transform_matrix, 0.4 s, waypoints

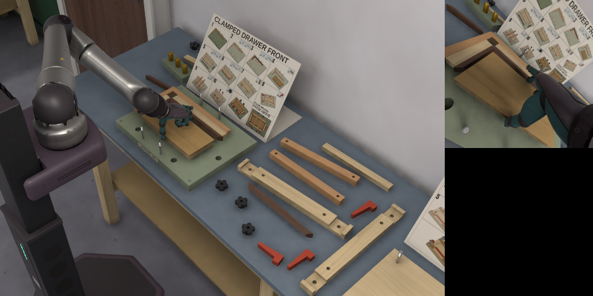R 447 13 60, 0 -1 -100, 99 11 0, 96, tips 17 -3 124, 27 145 96, 3 115 125, -10 40 66, -21 39 59. Base. Camera -384 -1201 1440, 46 53 -71, 75 -66 0
matrix: -0.114 0.994 0.004 0.447 0.993 0.114 -0.008 0.013 -0.008 0.003 -1.000 0.060; gripper: 0.096; thumb: 0.017 -0.003 0.124; index: 0.027 0.145 0.096; middle: 0.003 0.115 0.125; ring: -0.010 0.040 0.066; little: -0.021 0.039 0.059
base: 0.000 0.000 0.000

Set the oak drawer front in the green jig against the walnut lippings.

matrix: -0.115 0.993 0.006 0.447 0.993 0.115 -0.009 0.024 -0.010 0.005 -1.000 0.047; thumb: 0.015 0.002 0.124; index: 0.027 0.146 0.094; middle: 0.004 0.098 0.129
